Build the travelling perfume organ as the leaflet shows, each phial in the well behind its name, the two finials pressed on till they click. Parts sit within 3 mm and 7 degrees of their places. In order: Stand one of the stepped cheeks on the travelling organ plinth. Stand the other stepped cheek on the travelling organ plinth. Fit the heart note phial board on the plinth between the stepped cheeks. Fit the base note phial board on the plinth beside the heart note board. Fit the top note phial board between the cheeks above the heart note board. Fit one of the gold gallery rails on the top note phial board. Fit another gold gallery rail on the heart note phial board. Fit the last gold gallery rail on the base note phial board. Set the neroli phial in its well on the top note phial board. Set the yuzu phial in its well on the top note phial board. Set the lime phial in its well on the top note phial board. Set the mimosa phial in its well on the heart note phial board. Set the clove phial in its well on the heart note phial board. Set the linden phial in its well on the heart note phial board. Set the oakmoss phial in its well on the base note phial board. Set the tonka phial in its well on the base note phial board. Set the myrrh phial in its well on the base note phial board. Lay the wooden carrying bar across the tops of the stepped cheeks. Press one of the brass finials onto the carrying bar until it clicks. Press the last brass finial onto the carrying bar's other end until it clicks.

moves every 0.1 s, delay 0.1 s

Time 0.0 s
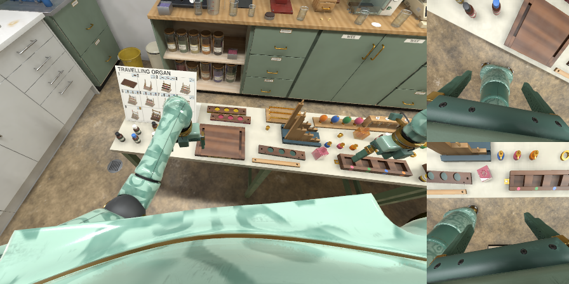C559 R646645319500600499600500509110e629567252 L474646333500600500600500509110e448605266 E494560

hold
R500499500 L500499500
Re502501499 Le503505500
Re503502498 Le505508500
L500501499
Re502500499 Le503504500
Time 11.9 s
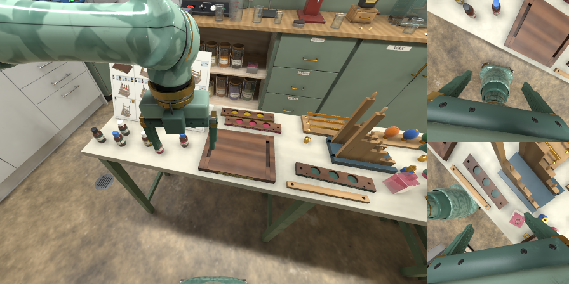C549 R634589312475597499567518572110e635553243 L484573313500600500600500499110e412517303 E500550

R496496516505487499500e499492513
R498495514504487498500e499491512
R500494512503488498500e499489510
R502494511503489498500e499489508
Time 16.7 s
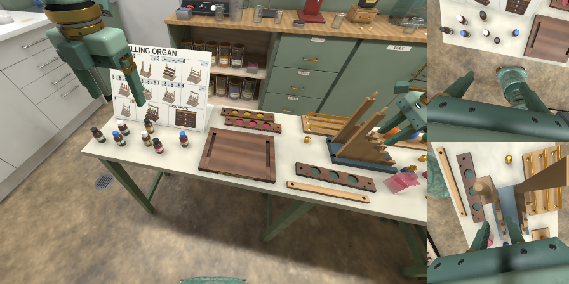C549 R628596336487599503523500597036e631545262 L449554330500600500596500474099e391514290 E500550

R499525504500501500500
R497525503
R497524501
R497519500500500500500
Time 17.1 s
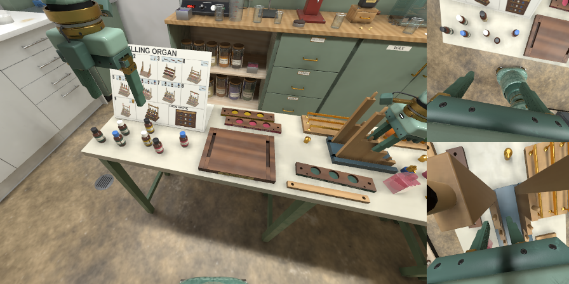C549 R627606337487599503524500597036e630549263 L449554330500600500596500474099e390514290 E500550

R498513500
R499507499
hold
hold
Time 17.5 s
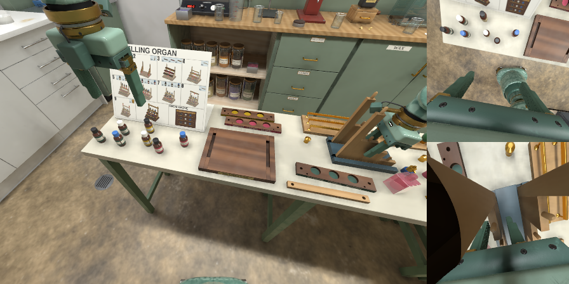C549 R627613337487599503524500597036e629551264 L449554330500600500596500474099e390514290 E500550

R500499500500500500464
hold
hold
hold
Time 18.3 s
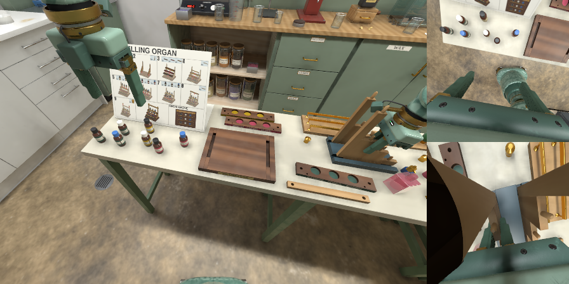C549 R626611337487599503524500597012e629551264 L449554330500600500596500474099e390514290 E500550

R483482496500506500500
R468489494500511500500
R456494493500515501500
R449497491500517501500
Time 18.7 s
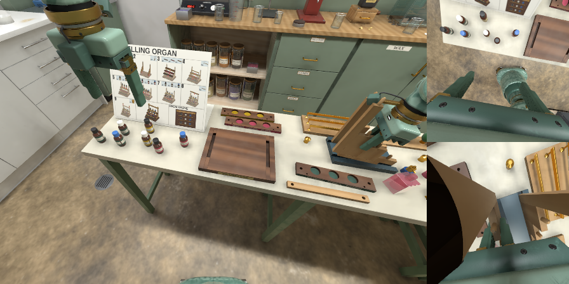C549 R619605336488599505533500594012e631547262 L449554330500600500596500474099e390515290 E500550

R447499492500518501500
R446500493500519501500
R446500495500519501500
R446500497499518501500
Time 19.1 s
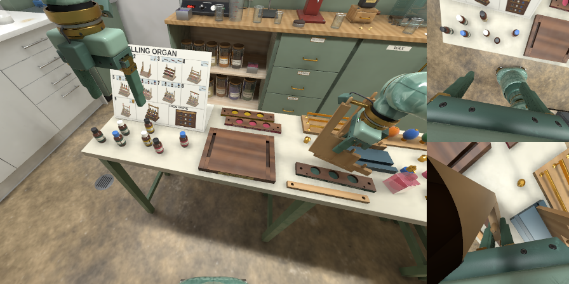C549 R594605333490599509560499580012e630548262 L449554330500600500596500474099e390515290 E500550

R446499499499518501500
R446498501500519500500
R446498501500519501500
R447497502500519501500
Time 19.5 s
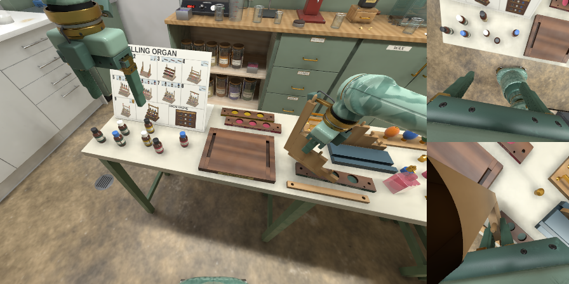C549 R570605333492599511580500560012e624550273 L449554330500600500596500474099e391515290 E500550

R447497504500519501500
R447497506500519500500
R447498507500518500500
R448498508501518500500
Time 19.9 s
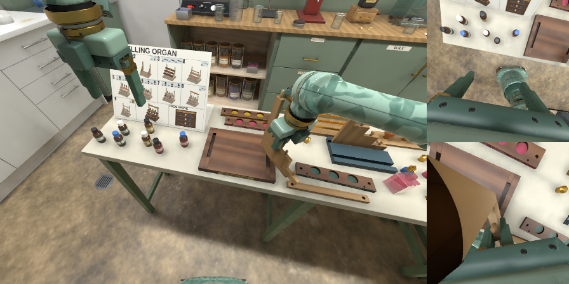C549 R547604336496599512593500536012e612551287 L449554330500600500596500474099e391515290 E500550

R448497510501519501500
R449496513500519501500
R450497515500518501500
R450498517501517500500
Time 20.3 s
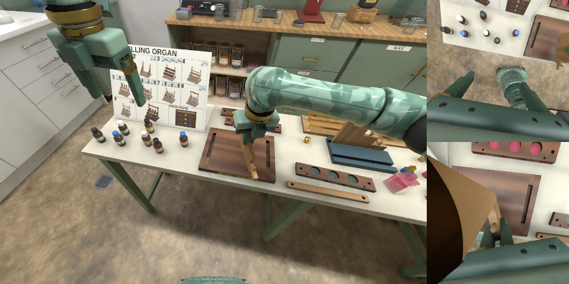C549 R525603341499599513600500509012e593548301 L449554330500600500596500474099e391515290 E500550

R452499518501517500500
R458500516501515501500
R467502513501512501500
R479504509501508501500
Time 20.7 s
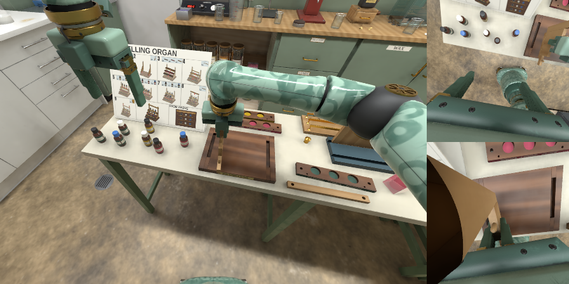C549 R506604349503599514599499485012e571546308 L449554330500600500596500474099e391515290 E500550

R489505505500504501500
R496503502500502501500
R499501501
hold
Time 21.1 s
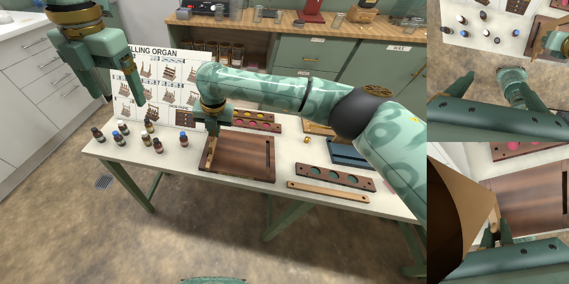C549 R501606351503599514598500479012e563547309 L449554330500600500596500474099e391515290 E500550

hold
hold
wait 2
R500500504
R499501510
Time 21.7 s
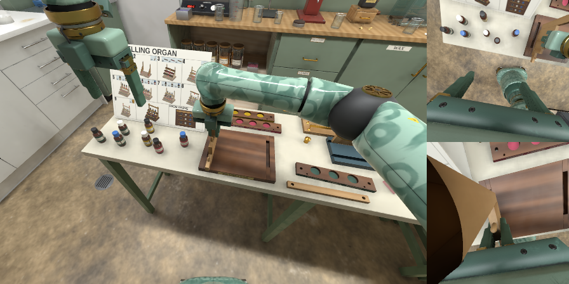C549 R501606351503599514598500479012e563547309 L449554330500600500596500474099e391515290 E500550

R498503516
R498503519501501499500
R498503516
R499502510
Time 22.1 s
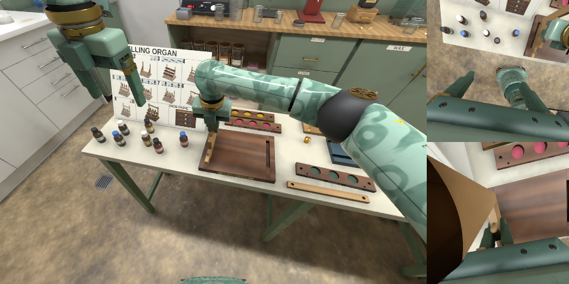C549 R500607358504599514598499478012e558548308 L449554330500600500596500474099e391515290 E500550

R499502504
R500502501
R500503500
R500504500
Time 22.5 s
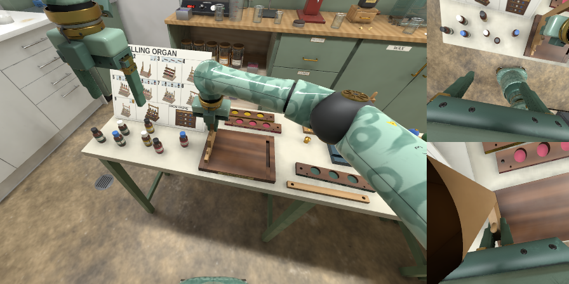C549 R500609360504599514598500478012e555549308 L449554330500600500596500474099e391515290 E500550

R500505499
R500506499
R500506500
R500504500
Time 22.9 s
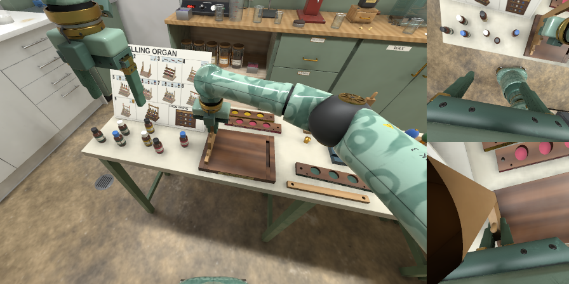C549 R500612360504599514598500478012e555550308 L449554330500600500596500474099e391515290 E500550

R500502499500500500500
hold
hold
hold
R500500500500500500516
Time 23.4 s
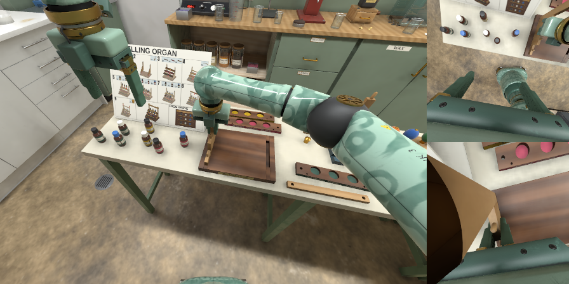C549 R500613360503599513598500478012e554551308 L449554330500600500596500474099e391515290 E500550

hold
hold
R501499500501500500500
R501495499
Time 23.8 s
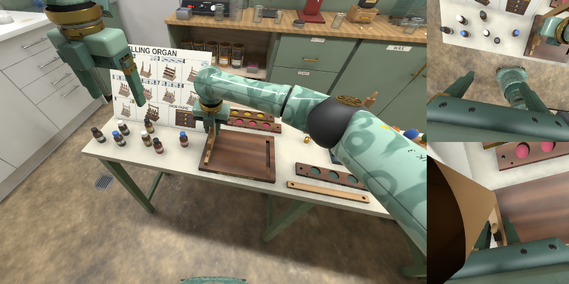C549 R500613360503599513598500478028e554551308 L449554330500600500596500474099e391515290 E500550

R500487498
R499477496
R499468494500499500500
R499470491500494500508
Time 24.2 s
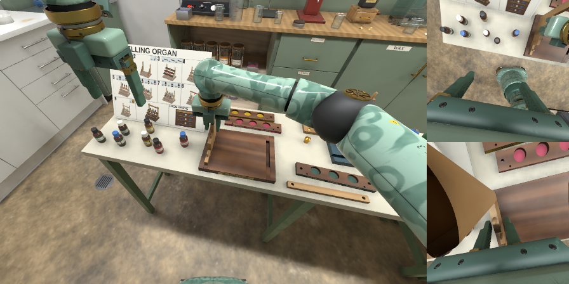C549 R500608360503599514598500478028e556548308 L449554330500600500596500474099e391515290 E500550

R500482489500487500500
R501492488499482500500
R501496488499481500500
R501498487500481500500
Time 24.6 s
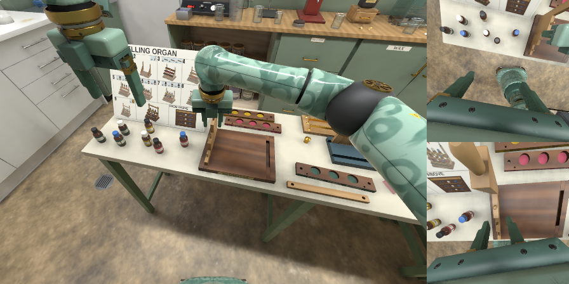C549 R500599355500599514600500499036e560545309 L449554330500600500596500474099e391515290 E500550

R502500486500481500500
R503500486500481500500
R505500485500481500500
R507500484500481499500
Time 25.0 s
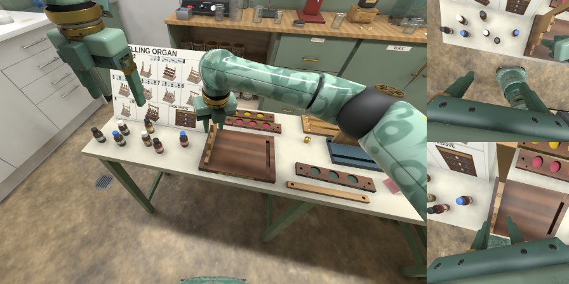C549 R501598349496599514596500527036e566547308 L449554330500600500596500474099e391515290 E500550

R509501482500481499500
R511501481500481500500
R512501482499481500500
R511501485499481500500
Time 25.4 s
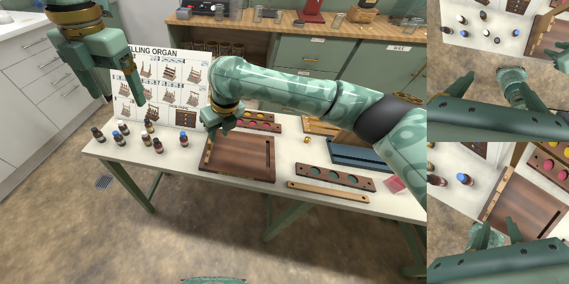C549 R505599341492599513584500554036e574549307 L449554330500600500596500474099e391515290 E500550

R509501487500481500500
R508501489500481500500
R507500491500481500500
R507500493499481499500
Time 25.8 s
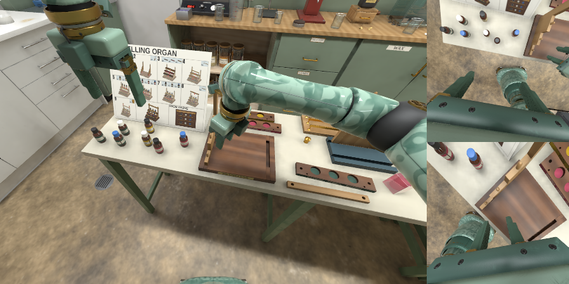C549 R509600336489599510565500576036e581552305 L449554330500600500596500474099e391515290 E500550

R506500493500481499500
R507500493500481500500
R508499492500481500500
R507499491500484500500
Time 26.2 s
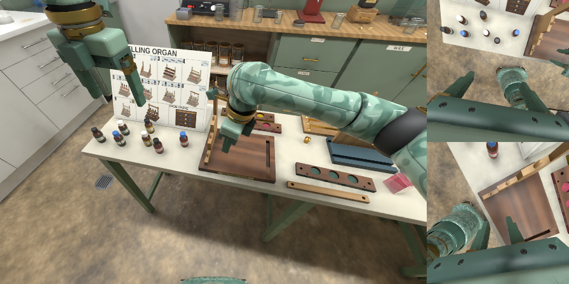C549 R512600333487599506541500591036e585554303 L449554330500600500596500474099e391515290 E500550

R506498491500490500500
R504498493500495500500
R502498496
R501499498
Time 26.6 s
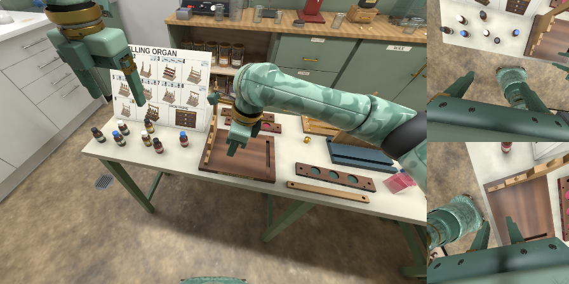C549 R514599330486599504528500596036e588554302 L449554330500600500596500474099e391515290 E500550

hold
hold
R501499500500499500500
B502494500
R500500499 B505484501
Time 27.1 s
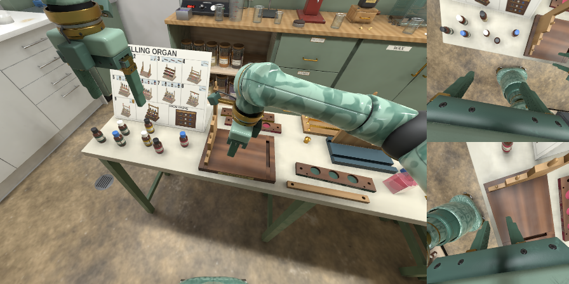C549 R514599330486599504527500596036e588554302 L449554330500600500596500474099e391515290 E500550

B509473502
B512463503
B515454504
B517447504
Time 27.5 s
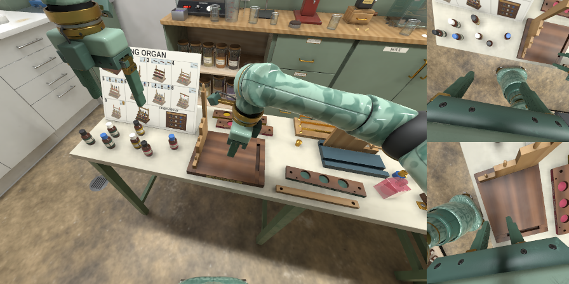C549 R514599330486599504527500596036e586554301 L449554330500600500596500474099e388515289 E500550

B519442504
B520438505
B520437505
B520439504
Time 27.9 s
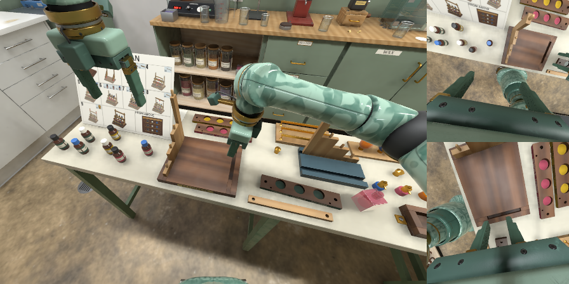C549 R514599330486599504527500596036e585554300 L449554330500600500596500474099e387515289 E500550

B519442504
B517448504
B515455504
B512464503
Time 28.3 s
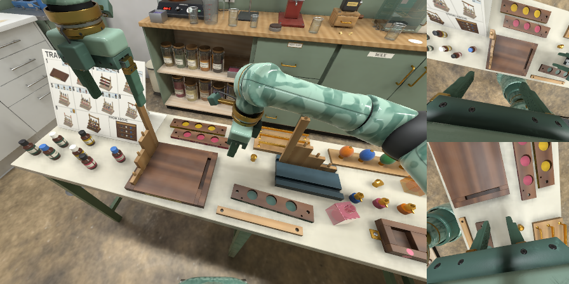C549 R514599330486599504527500596036e585554301 L449554330500600500596500474099e388515289 E500550

B508473502
B505485501
hold
hold
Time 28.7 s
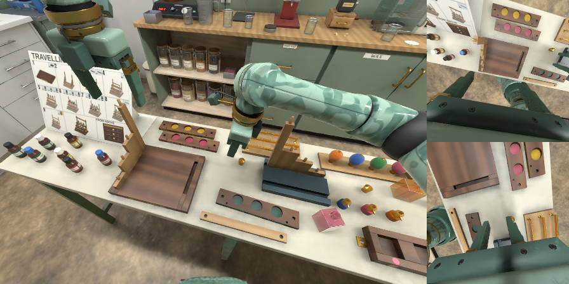C549 R514599330486599504527500596036e587554302 L449554330500600500596500474099e390515290 E500550

hold
hold
hold
hold
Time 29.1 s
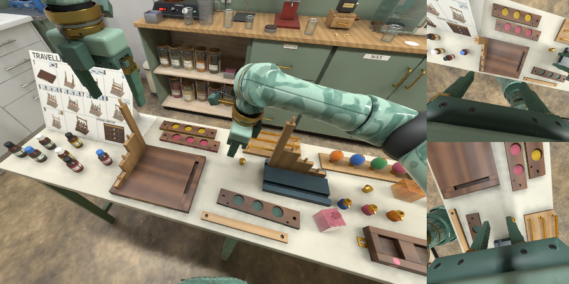C549 R514599330486599504527500596036e588554302 L449554330500600500596500474099e390515290 E500550

hold
R505493496
R512486492
R523479484
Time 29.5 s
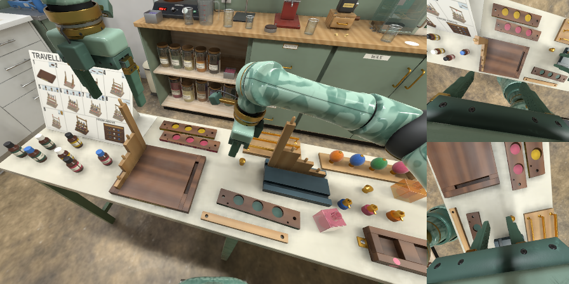C549 R516597329486599504527500596036e589554301 L449554330500600500596500474099e391515290 E500550

R534475477
R543477475
R549484476
R552492482
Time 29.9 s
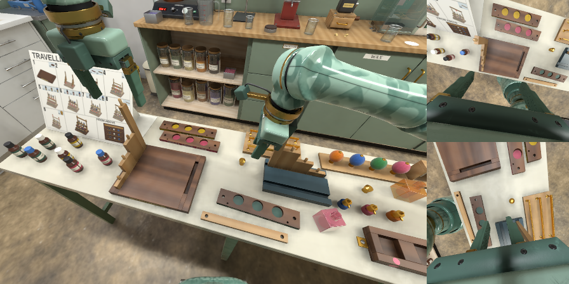C549 R531588320486599505527499596036e603547295 L449554330500600500596500474099e391515290 E500550

R554498491
R552505506
R549511519
R541515524
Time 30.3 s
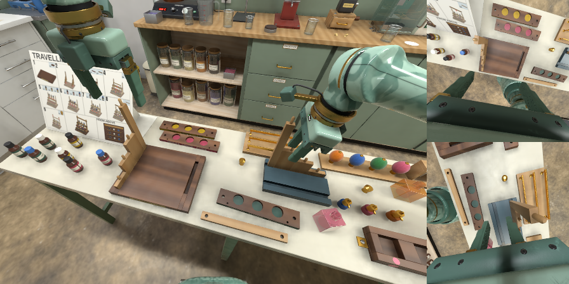C549 R553588319486599504527500596036e620545280 L449554330500600500596500474099e390515290 E500550

R533515523
R521513516
R510510509
R503506503
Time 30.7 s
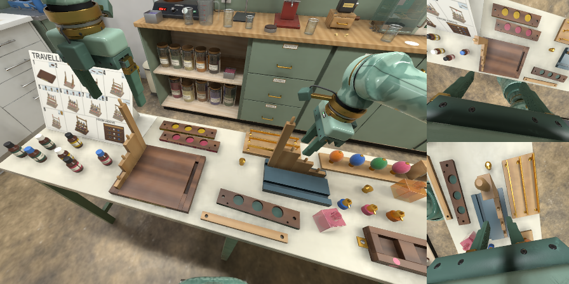C549 R565594327486599504527500596036e624548274 L449554330500600500596500474099e390515290 E500550

R500502501
hold
hold
hold
R498507500
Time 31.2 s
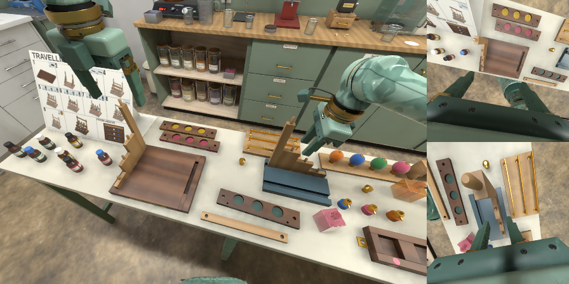C549 R566595327486599504527500596036e624549274 L449554330500600500596500474099e391515290 E500550

R497515501500500499500e496512502
R496521502
R496524502
R496525501
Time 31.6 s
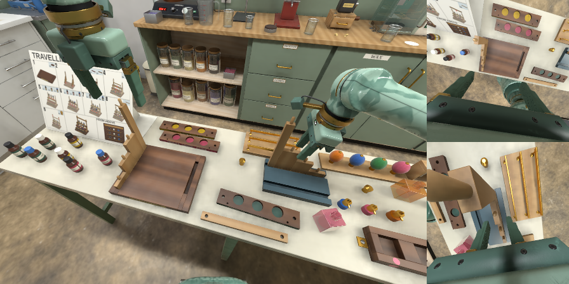C549 R564602328487599504527500596036e622553275 L449554330500600500596500474099e391515290 E500550

R496523500
R497519500
R498513500500501500500
R499507500
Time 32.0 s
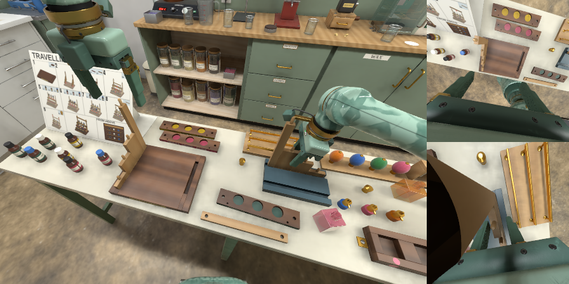C549 R563612329487599504527500596036e621558275 L449554330500600500596500474099e391515290 E500550

hold
hold
R500499499500500500464
hold
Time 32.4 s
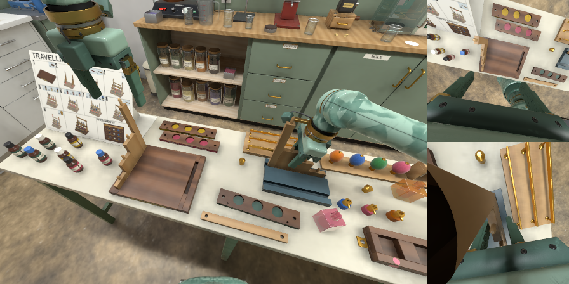C549 R563613329487599504528500596036e620559275 L449554330500600500596500474099e391515290 E500550

hold
hold
R500498500
R500491500
R499484499
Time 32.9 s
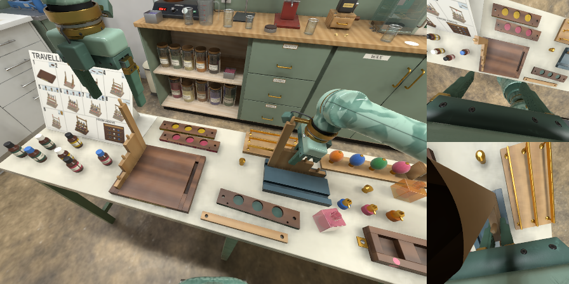C549 R563613329487599503528500596012e620559275 L449554330500600500596500474099e391515290 E500550

R493482498500505500500
R486484496500510500500
R480488494500515500500
R476492493500517500500
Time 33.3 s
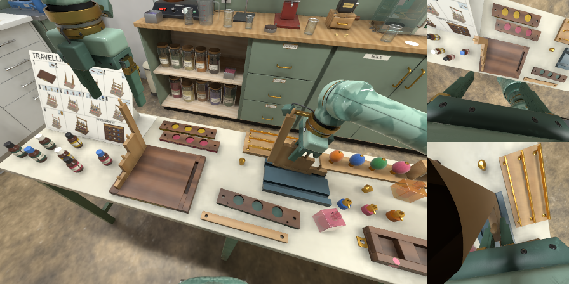C549 R560606328488599504535500594012e620556277 L449554330500600500596500474099e390515290 E500550

R475495492500518501500
R474496492500519501500
R472497492500519501500
R469498492500518500500
